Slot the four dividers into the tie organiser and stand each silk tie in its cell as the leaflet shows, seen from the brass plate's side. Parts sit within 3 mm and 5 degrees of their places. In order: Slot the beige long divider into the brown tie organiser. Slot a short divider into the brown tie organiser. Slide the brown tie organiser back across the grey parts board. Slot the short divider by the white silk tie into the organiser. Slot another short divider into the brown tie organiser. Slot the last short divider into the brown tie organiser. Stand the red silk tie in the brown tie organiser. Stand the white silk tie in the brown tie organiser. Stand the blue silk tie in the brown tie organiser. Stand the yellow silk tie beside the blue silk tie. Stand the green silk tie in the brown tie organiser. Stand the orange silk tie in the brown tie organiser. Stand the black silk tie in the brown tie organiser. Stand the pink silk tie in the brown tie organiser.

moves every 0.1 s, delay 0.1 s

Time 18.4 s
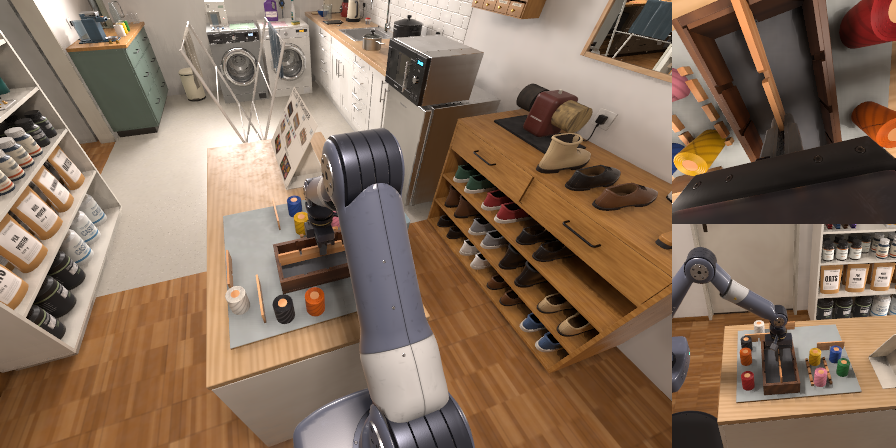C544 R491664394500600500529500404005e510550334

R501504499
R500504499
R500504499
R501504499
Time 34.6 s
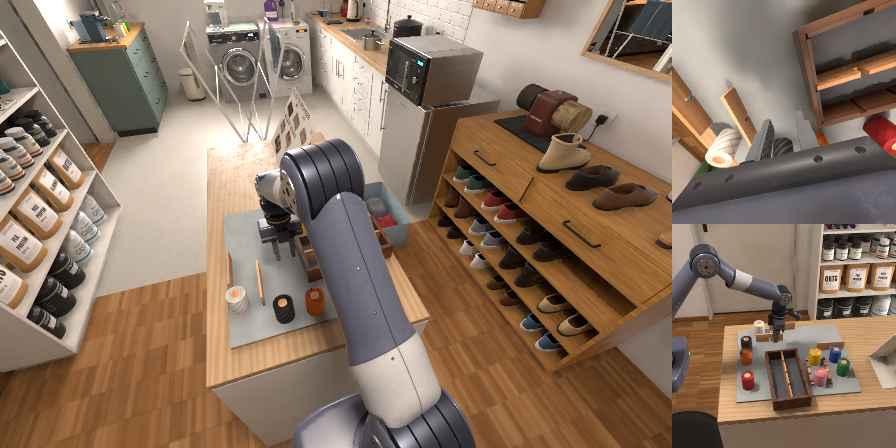C544 R467658385503599489594501534032e497553331

R526503508508499502500
R518505505505499501500
R510505502
R505503500501500500500
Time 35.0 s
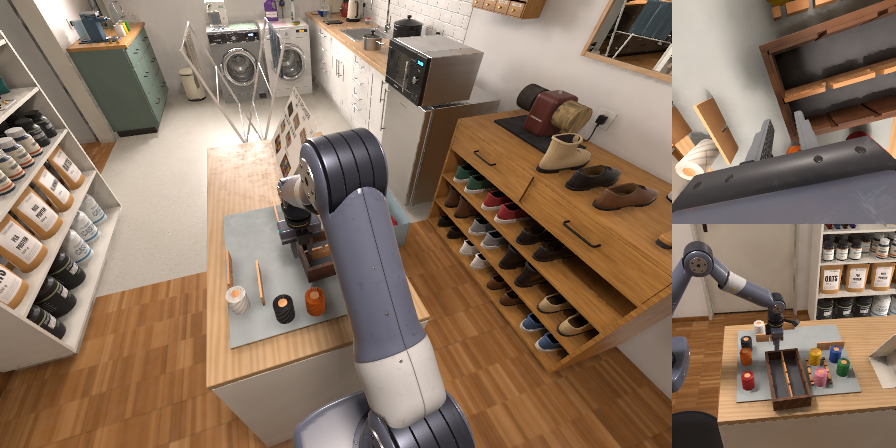C544 R477660388500600500593500536032e504548329

hold
hold
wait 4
R500499499
hold
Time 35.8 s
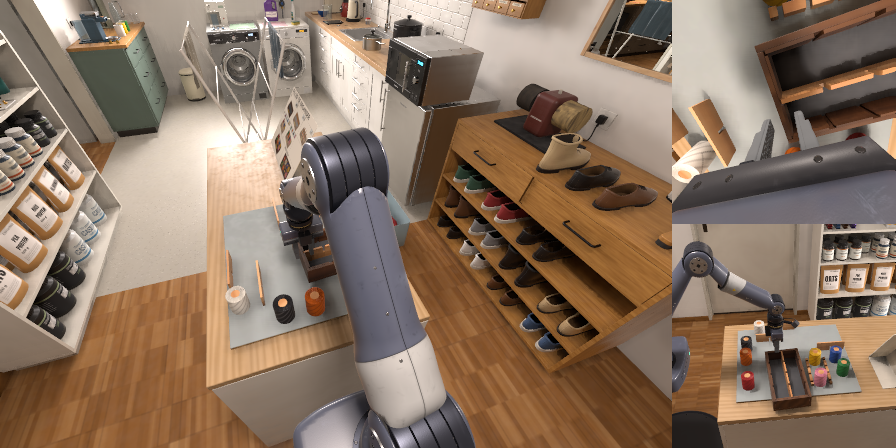C544 R478660388500600500593500536032e504548329

hold
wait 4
R501508500
R501516501
R501519500
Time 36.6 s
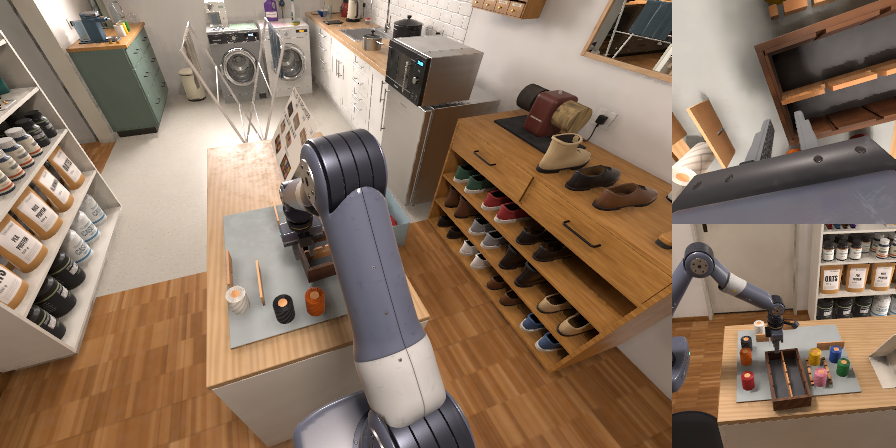C544 R478663388500600500593500536032e504549330

R501518499
R501515499
R501511499
hold
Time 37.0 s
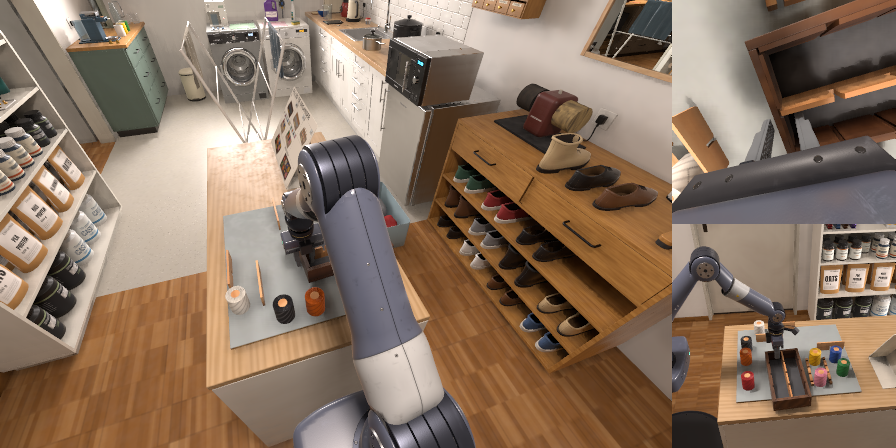C544 R478670388500600500593500536032e502553333

R501501499
R500500499500500500468
hold
hold
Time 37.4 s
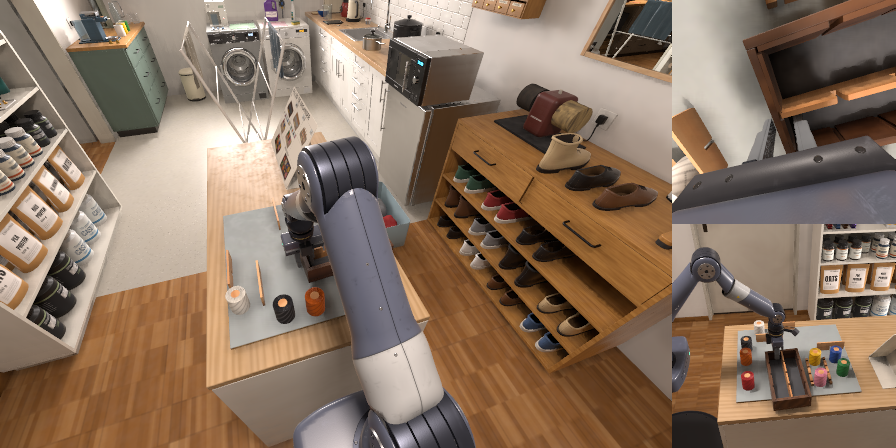C544 R478671388500600500593500536023e502554334

hold
hold
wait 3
R499499498
R495499497
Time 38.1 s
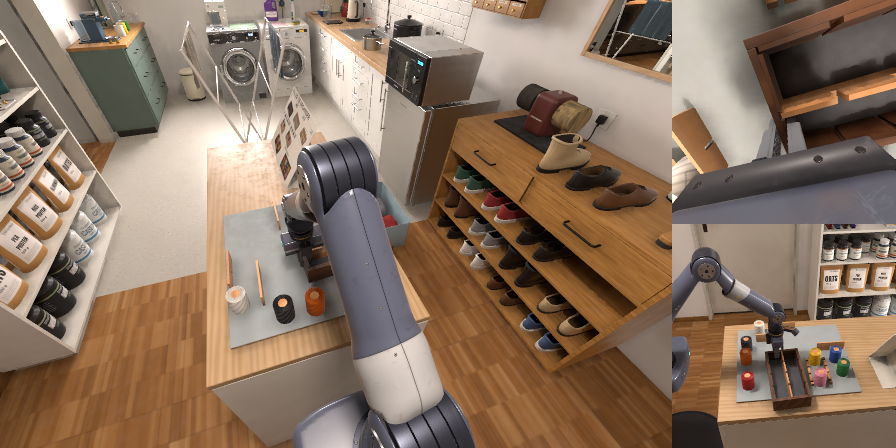C544 R478671388500600500593500536012e502554334

R490499494500501500500
R487499492500502500500
R486499491
R485499491500501500500
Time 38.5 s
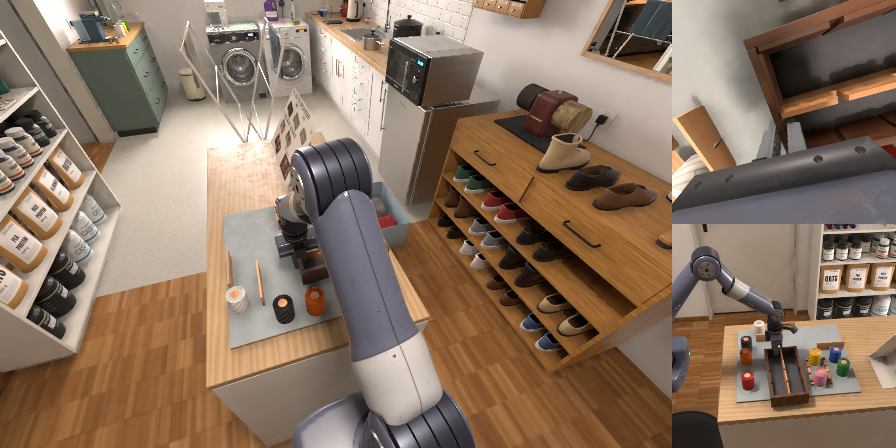C544 R473671386500600500594500534012e500554333

R485499492500502500500
R486499492
R486499492500501500500
R486499491500502500500
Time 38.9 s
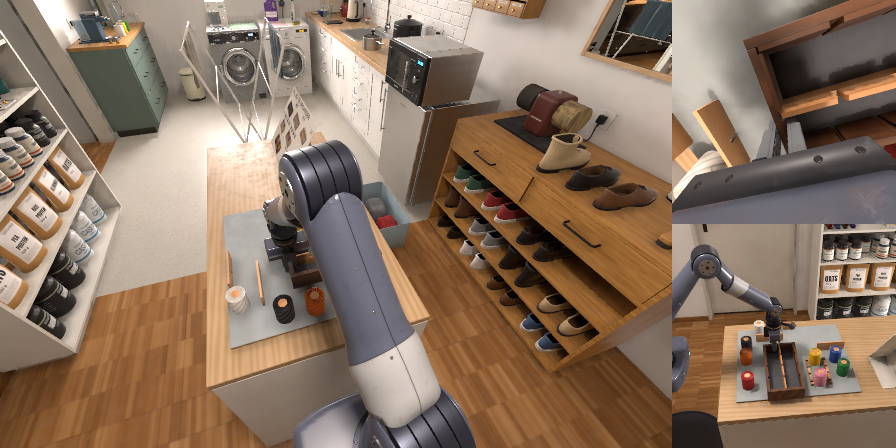C544 R466671383500600500595500532012e496554331

R486499492
R488499493500501500500
R491499494
R495499496
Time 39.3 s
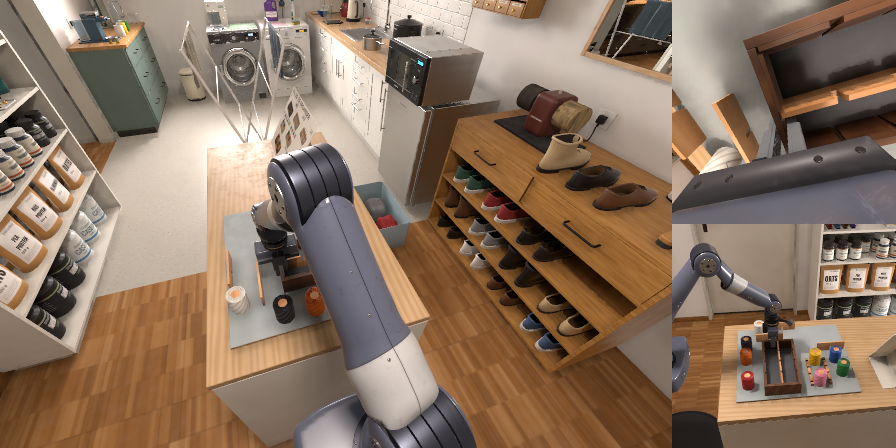C544 R461671380500600500596500529012e493554329

hold
R499499499
R500499499
R501499499501500500500
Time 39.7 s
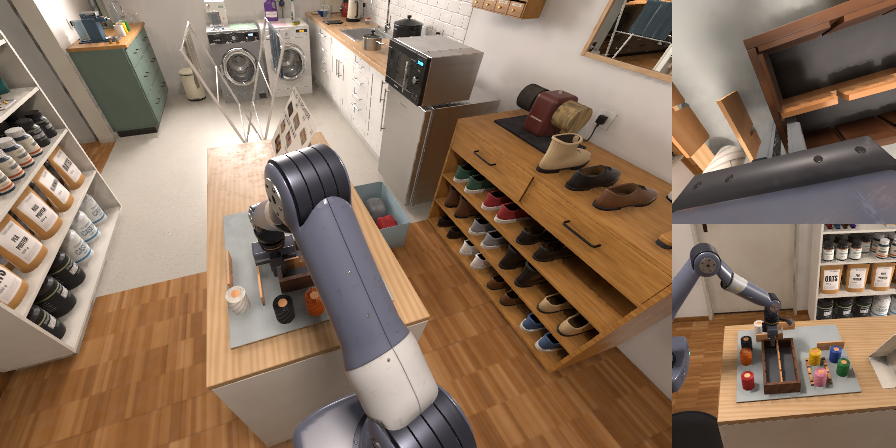C544 R459671379500600500596500529012e492554329

hold
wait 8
R502499500501500500510
hold
hold
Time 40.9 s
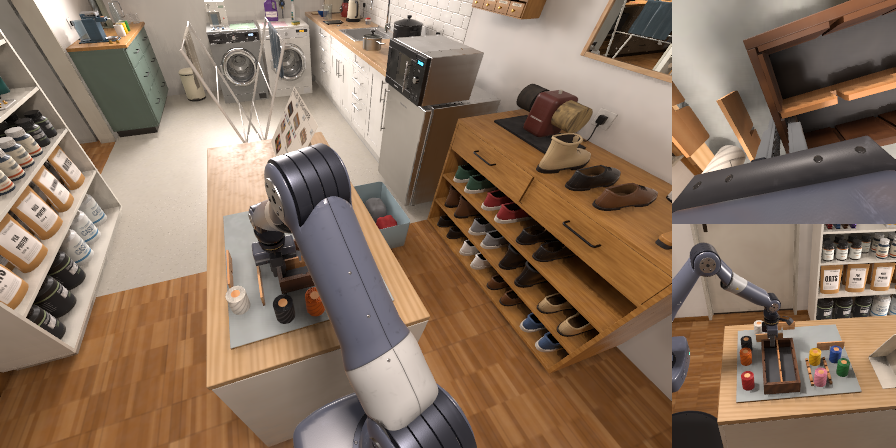C544 R460671379500600500596500529018e492554329

hold
hold
hold
R501486499
R498474499
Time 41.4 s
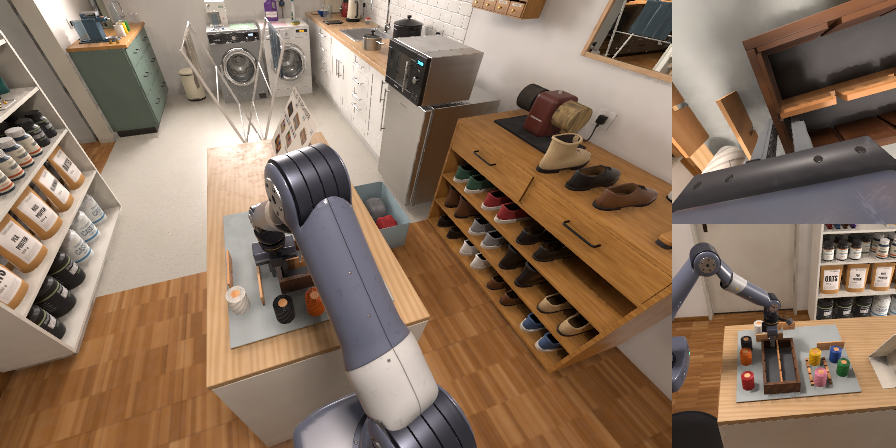C544 R460671379500600501596499529022e492554329

R487473498
R476480496
R472491496
R474500496
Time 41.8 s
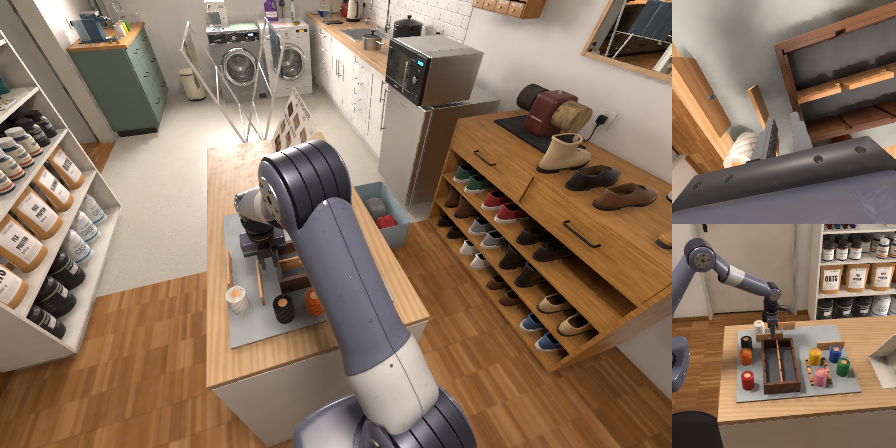C544 R454661378500600501596499529022e492550325

R482505497
R489505498
R496503499
R500501499
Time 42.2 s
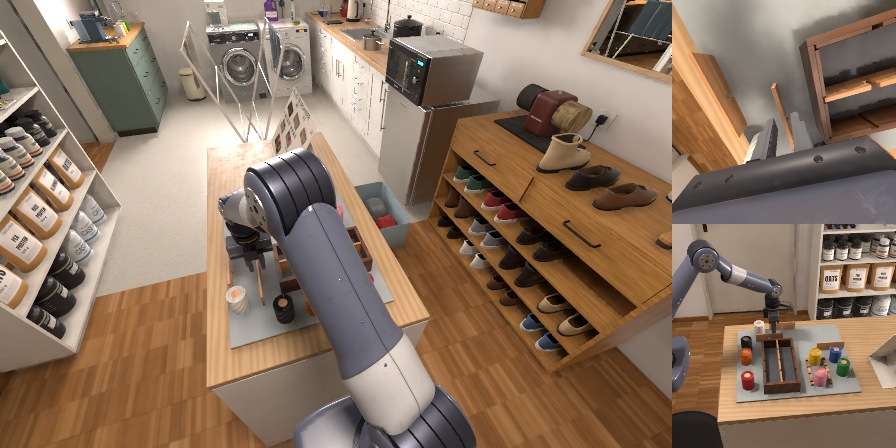C544 R445663377500600501596499529022e487554325

hold
hold
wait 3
R501508499
R501517499
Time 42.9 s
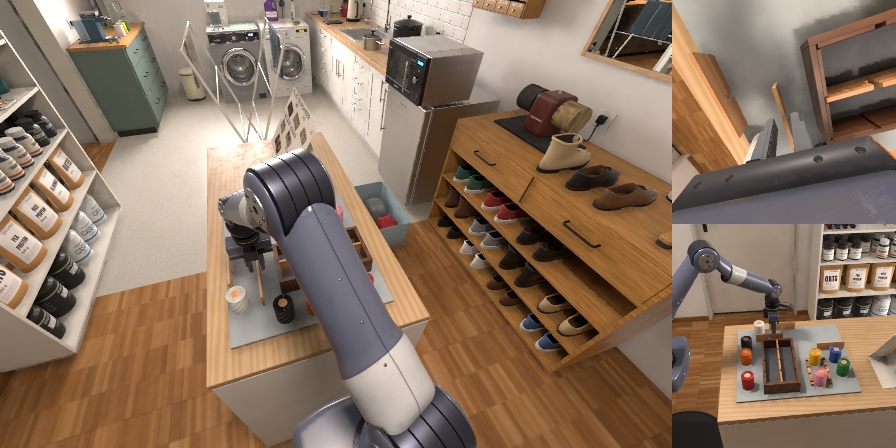C544 R445663377500600501596500529022e487554325

R501521499
R501520499
R501516499
R501511499
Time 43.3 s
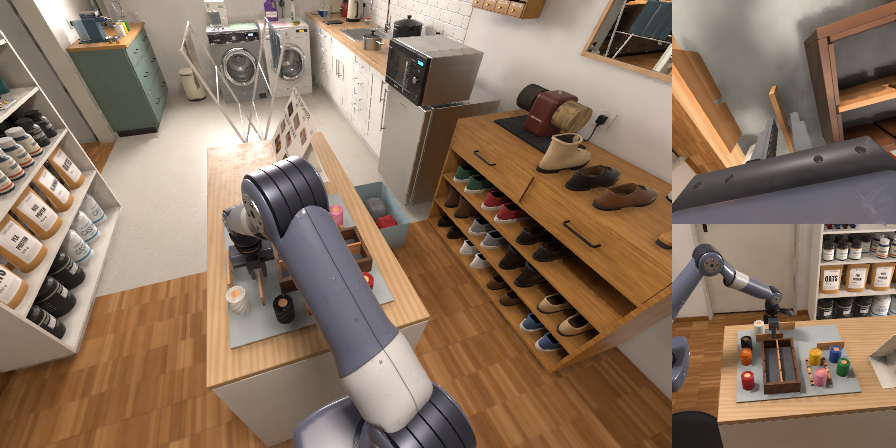C544 R445673377500600501596499529022e485558327

R501505500
R501501500
hold
R501499499499501500478
hold
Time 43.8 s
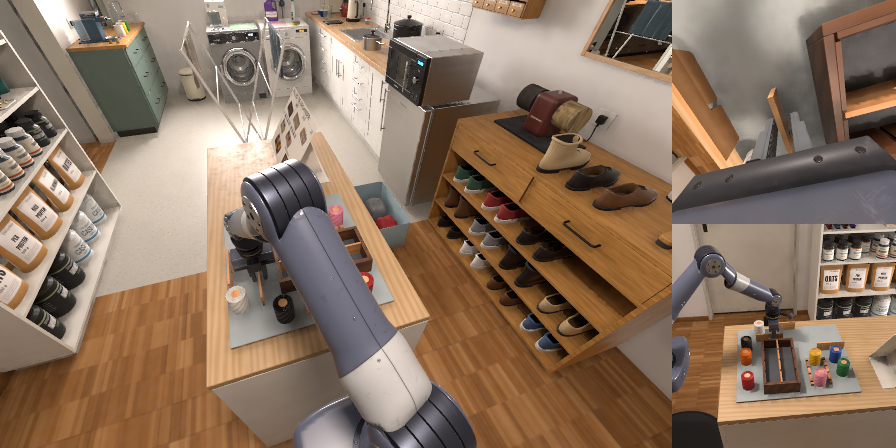C544 R445675377500600501596500529022e484560329

hold
hold
hold
hold
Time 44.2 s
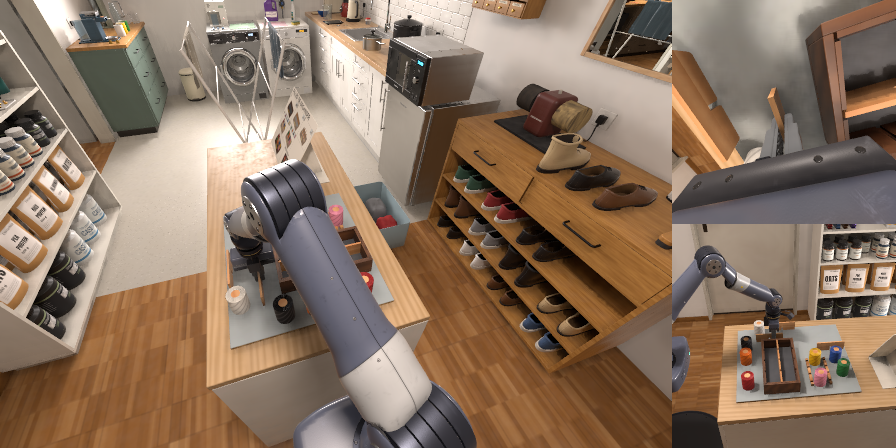C544 R445675377500600500596500528005e484560329

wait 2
R501488499
R502476500
R503468500
R503467501
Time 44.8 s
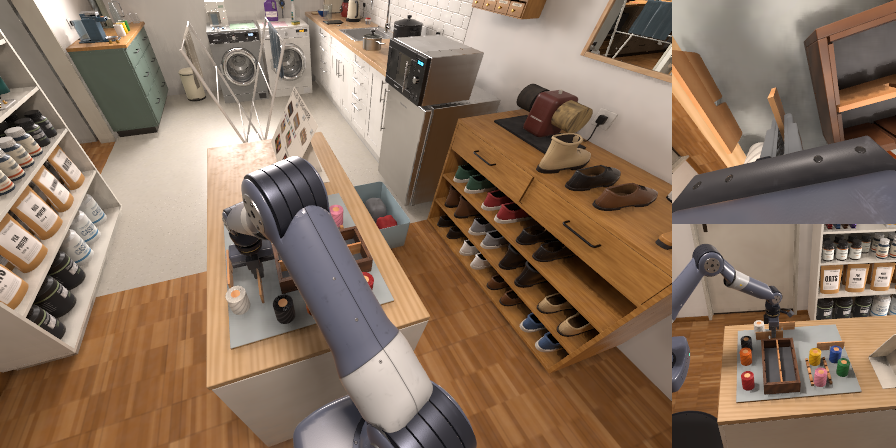C544 R445670377500600500596500528005e485557327

R505471502
R506478503
R506486503
R504492502
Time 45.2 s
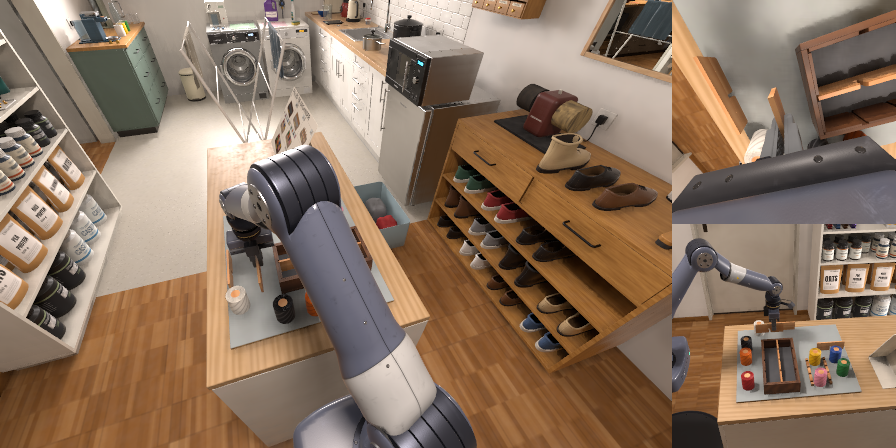C544 R446658378500600500596500528005e489552324

R503496501
hold
hold
hold
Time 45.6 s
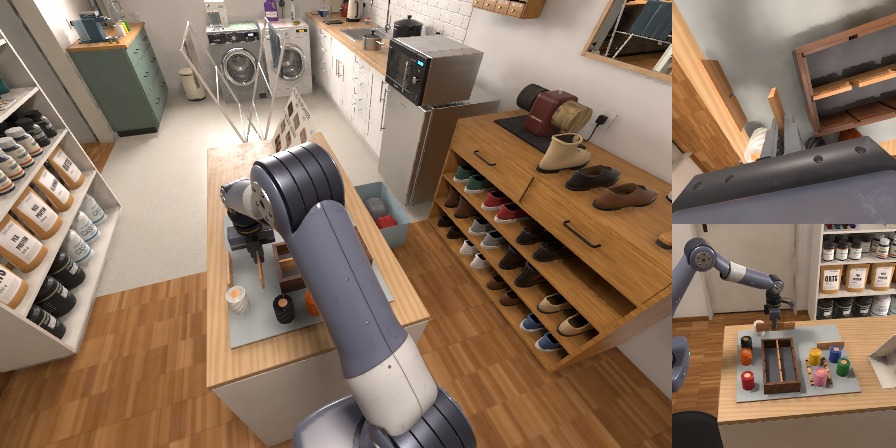C544 R447656379500600500596500528005e490551324

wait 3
R509493504
R518488510499499500500
R529491516498499500500
R536497520498500500500
R537502521498500499500
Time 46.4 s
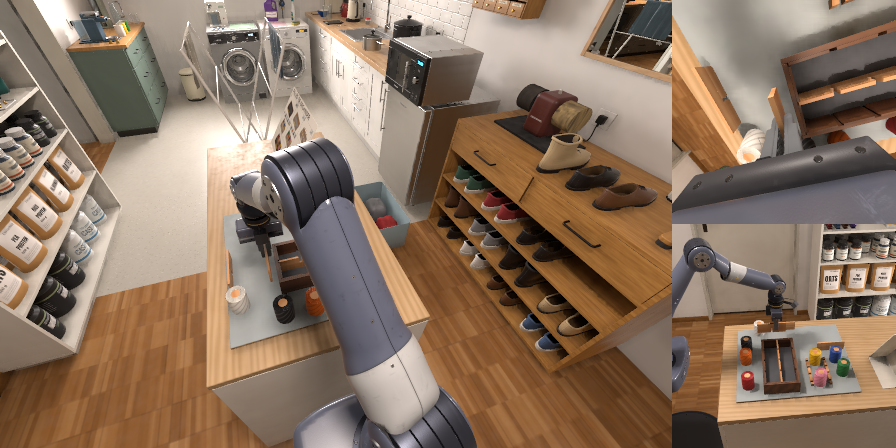C544 R454653383500600498596500529005e494550325

R534504519498500499500
R529506515498500499500
R523507511
R514507507
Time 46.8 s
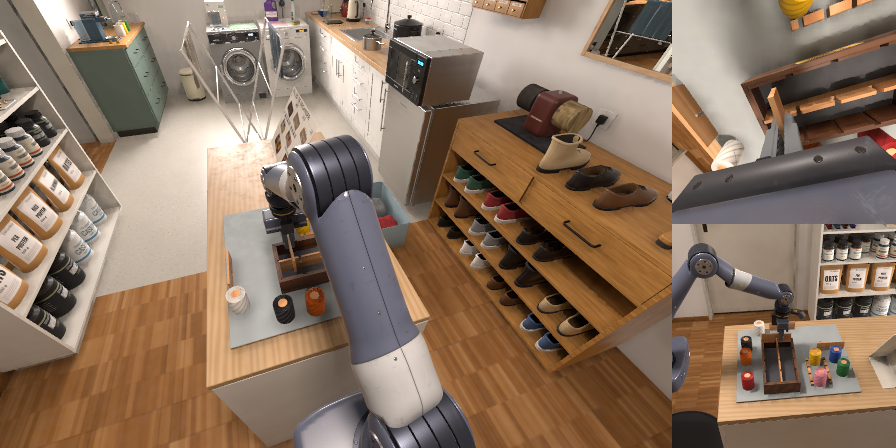C544 R469655392501600495596500529005e500552331

R508505504
hold
R502500500
hold
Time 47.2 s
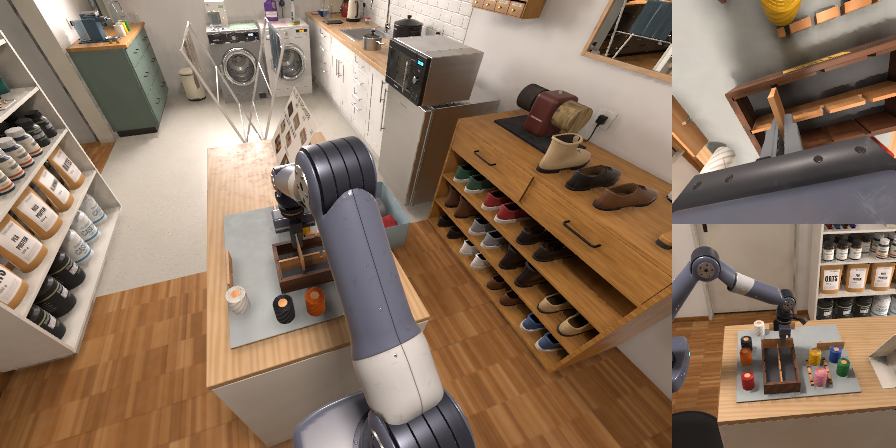C544 R473657394502600495596500529005e501553333

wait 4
R500500498
hold
R501499499
hold
hold
hold
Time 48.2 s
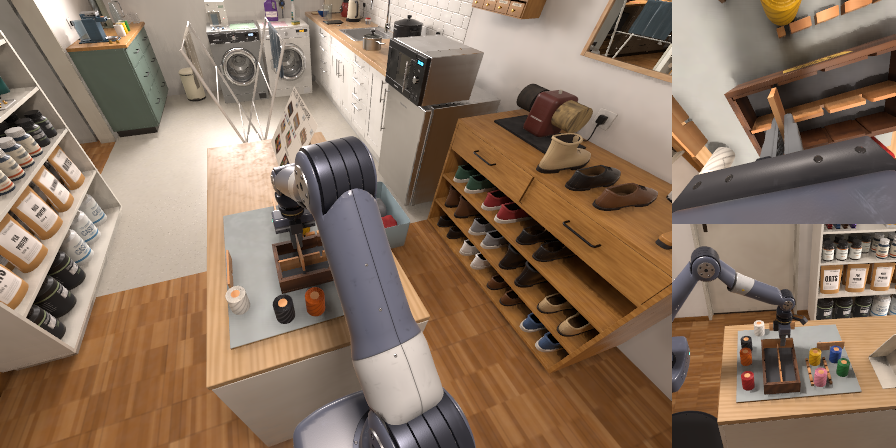C544 R473658394502600495596500529005e501553333

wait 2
R501500499
R501502499
R501503500499500500500
R501503500
R501503499498500499500
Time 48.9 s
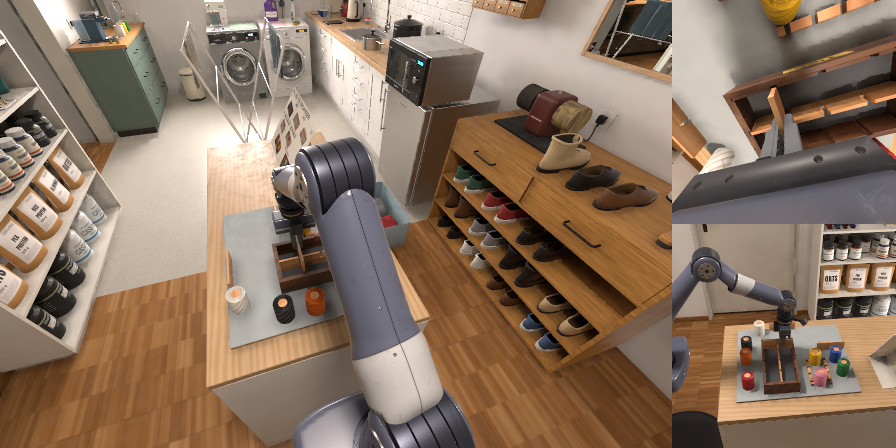C544 R473659394502600494596500529005e501554334

R501503499
R500503500499500500500
R500503500499500500500
R501502500
